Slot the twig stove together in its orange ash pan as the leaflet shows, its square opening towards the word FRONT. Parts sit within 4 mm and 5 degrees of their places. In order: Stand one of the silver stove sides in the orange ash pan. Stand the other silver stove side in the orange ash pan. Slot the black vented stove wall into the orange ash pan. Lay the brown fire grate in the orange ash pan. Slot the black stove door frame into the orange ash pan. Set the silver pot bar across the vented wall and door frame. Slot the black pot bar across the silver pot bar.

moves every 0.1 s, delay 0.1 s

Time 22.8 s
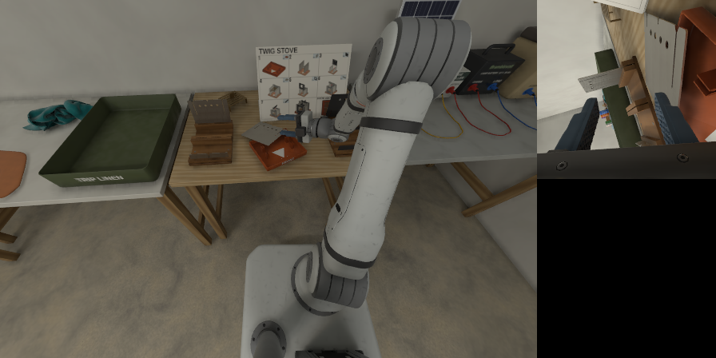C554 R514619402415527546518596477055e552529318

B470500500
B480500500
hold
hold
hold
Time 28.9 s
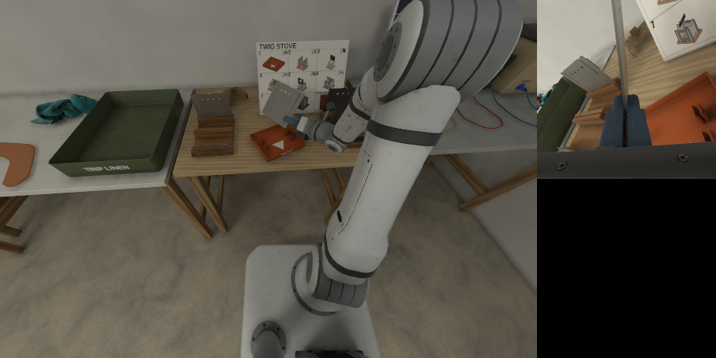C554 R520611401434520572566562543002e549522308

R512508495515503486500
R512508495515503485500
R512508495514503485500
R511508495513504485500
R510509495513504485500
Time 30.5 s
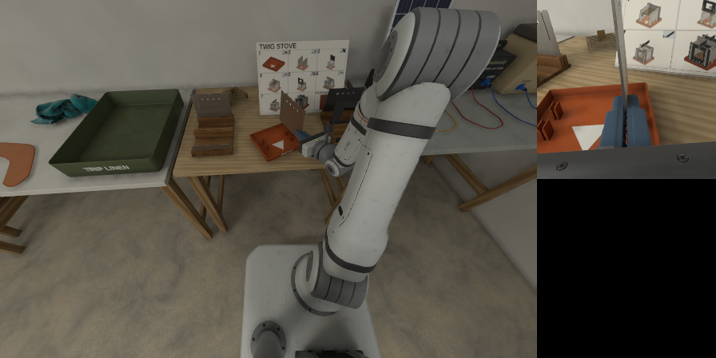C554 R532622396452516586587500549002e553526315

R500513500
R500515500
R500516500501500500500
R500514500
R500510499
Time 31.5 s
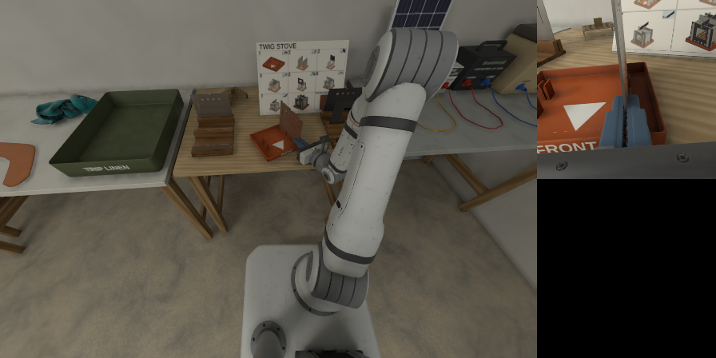C554 R532633397453516587588500548002e555533325

hold
hold
R500498500501500500518
R500488499
R500475499500500500500
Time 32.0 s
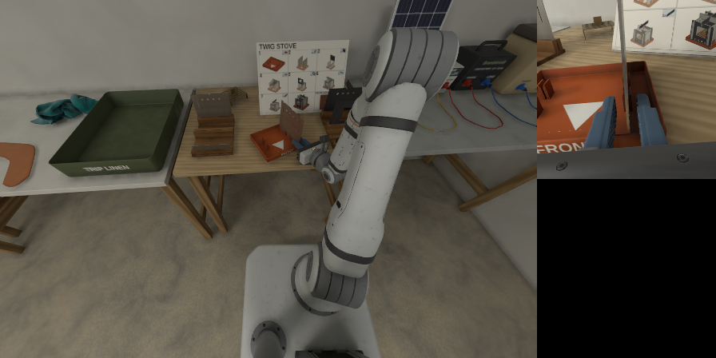C554 R532633397453516587588501548025e555533325

R500460499
R500450499
R500443499
R498441500500499500500
R488447506499497499500
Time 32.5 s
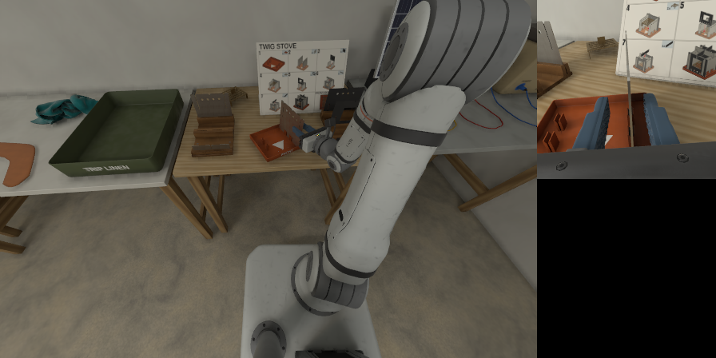C554 R532613396453516587588501548034e550520305

R476456512496494497500
R465470516494489495500
R461481517492485494500
R459491518491483493500
R458493518491483493500
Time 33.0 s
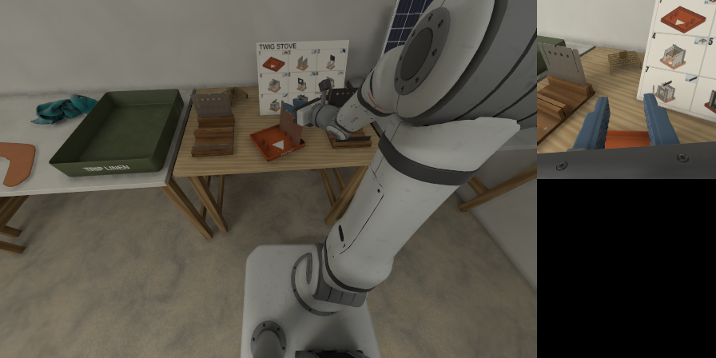C554 R520594402442525577580500560034e544515290

R458495517492483492500
R459496517493483491500
R459497517493483491500
R459497517493483491500
R459499518494483490500
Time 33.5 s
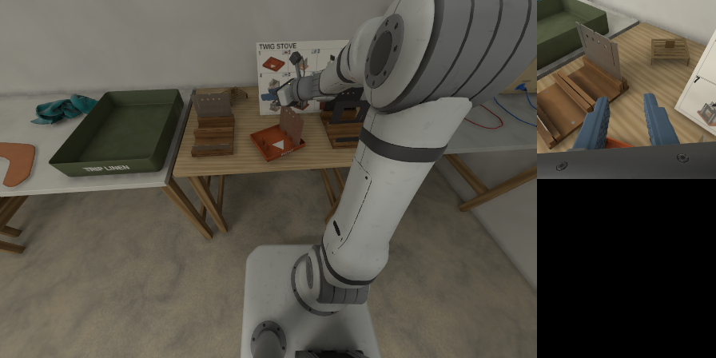C554 R496591412427546550556500583034e540519303

R460500518495483490500
R460501517495483490500
R460501517496483490500
R460503518497483489500
R461504518498483489500
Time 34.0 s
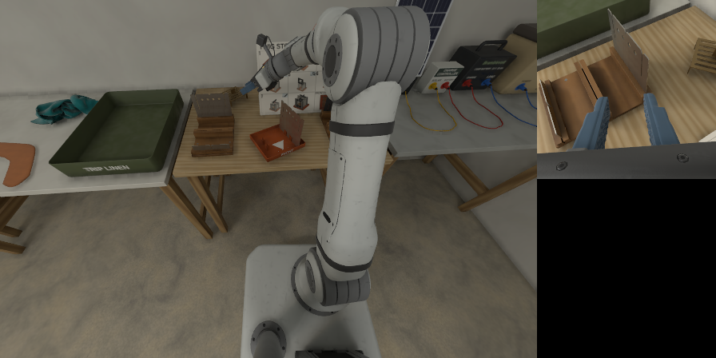C554 R478591420425561525532500595034e534526317

R461505518498483489500
R462506518499483489500
R462509519499484490500
R463510519500485491500
R466511517501489493500
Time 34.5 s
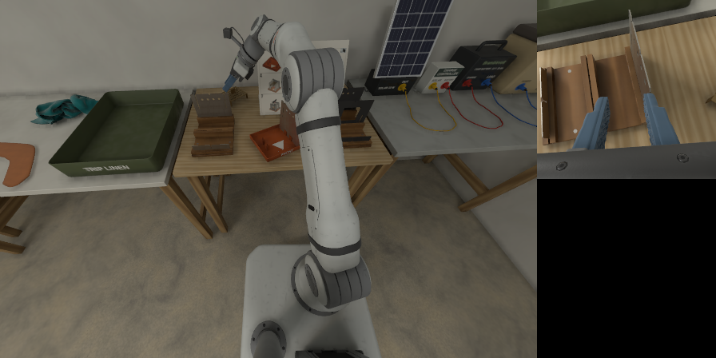C554 R459594429435576502503500600034e521545338

R472511514501494496500
R483507509
hold
hold
hold
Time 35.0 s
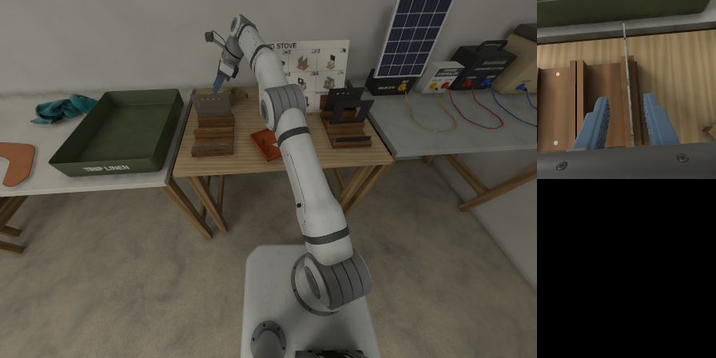C554 R447599435440580495492500600034e512565350

hold
hold
R495506500
R489515501
R484521501499499500500
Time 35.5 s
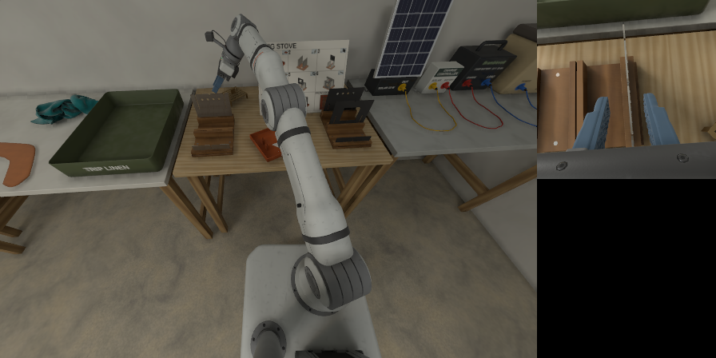C554 R447600435440580495492500600034e512565350

R484521500499499500484
R486519499500500500500
R488515499
R491511499
R493509500
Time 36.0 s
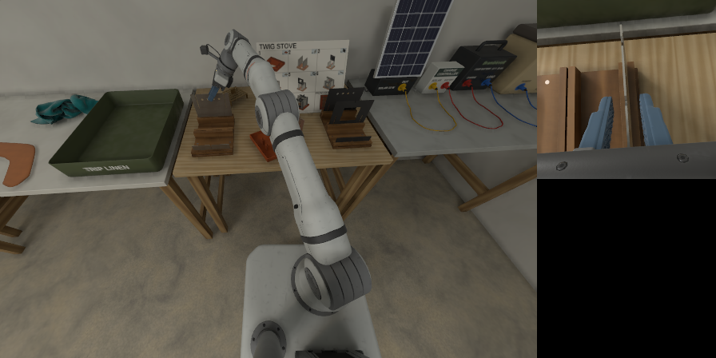C554 R439610435440580495492501600018e508570352

R496505499
hold
hold
R500499500500500500482
hold
hold
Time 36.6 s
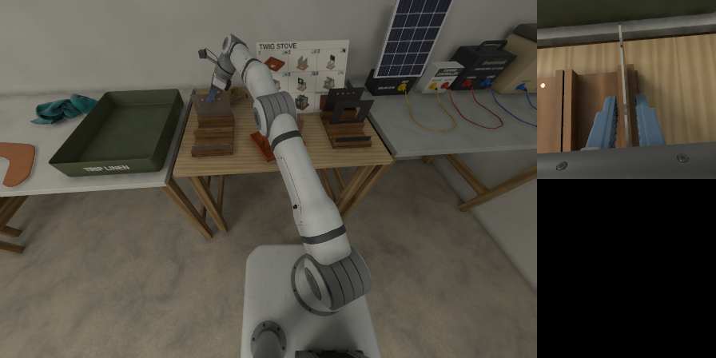C554 R438612435440580495492501600018e507571352

hold
hold
hold
R500498500
R500489500
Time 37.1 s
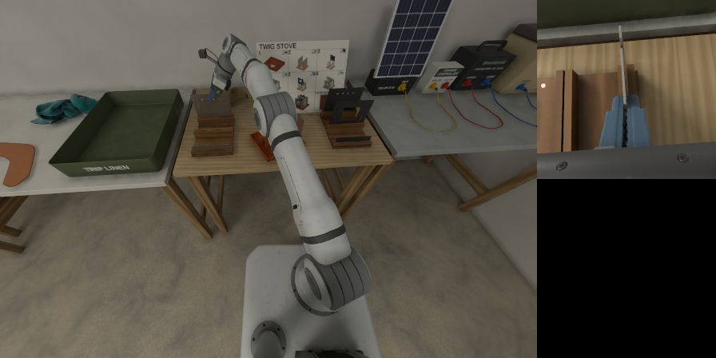C554 R438612435440580494492501600002e507571352

R500478500
R500470500
R501470500
R501480500
hold
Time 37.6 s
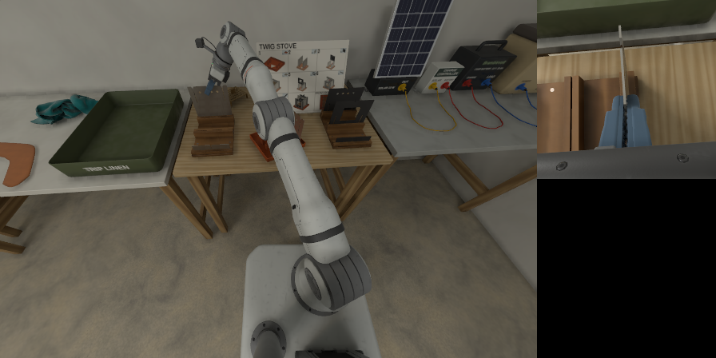C554 R438602435441580495492501600002e506577354

hold
R500498499
hold
R502496498
R507492495500502500500
